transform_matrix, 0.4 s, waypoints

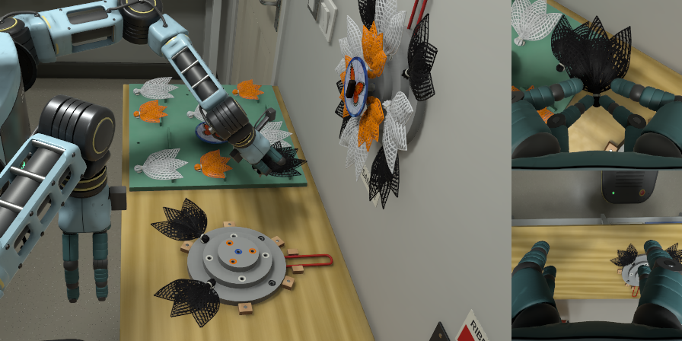R 249 -263 301, 0 0 -100, 0 100 0, 112, tips 19 -66 131, 19 66 131, -19 66 131, -19 -66 131. L 609 191 107, 51 33 -79, 54 -84 -1, 28, tips 19 22 109, 19 -22 109, -19 -11 130, -19 11 130. Base. Camera 323 -842 926, 20 76 -62, 98 -16 11
right matrix: -1.000 0.000 -0.002 0.249 0.000 1.000 -0.001 -0.263 0.002 -0.001 -1.000 0.301; gripper: 0.112; thumb: 0.019 -0.066 0.131; index: 0.019 0.066 0.131; middle: -0.019 0.066 0.131; ring: -0.019 -0.066 0.131
left matrix: 0.667 0.539 0.515 0.609 0.423 -0.842 0.335 0.191 0.614 -0.006 -0.789 0.107; gripper: 0.028; thumb: 0.019 0.022 0.109; index: 0.019 -0.022 0.109; middle: -0.019 -0.011 0.130; ring: -0.019 0.011 0.130
base: 0.000 0.000 0.000

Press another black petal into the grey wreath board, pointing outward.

right matrix: -1.000 0.000 -0.002 0.249 0.000 1.000 0.001 -0.263 0.002 0.001 -1.000 0.301
left matrix: 0.566 0.697 0.440 0.598 0.549 -0.717 0.428 0.061 0.614 -0.001 -0.789 0.082; gripper: 0.027; index: 0.019 -0.021 0.109; middle: -0.019 0.001 0.125; ring: -0.019 -0.001 0.125
